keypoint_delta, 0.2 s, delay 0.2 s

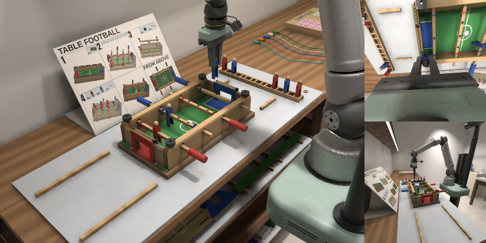R 85 535 1116, 0 100 0, -69 0 -72, 19. Base. Camera 715, -2 57 82, 100 4 0

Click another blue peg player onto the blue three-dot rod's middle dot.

R434502403486500486512500513 B500500500
